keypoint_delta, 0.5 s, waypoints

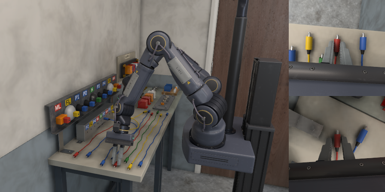R -109 556 1563, -11 91 39, 97 0 26, 21. L -99 555 911, -10 91 -40, -97 0 26, 12. Base. Camera 571, 1 28 96, 100 -3 0

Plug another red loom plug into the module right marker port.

R500500500520500505480499494 L500500500512500497489500503
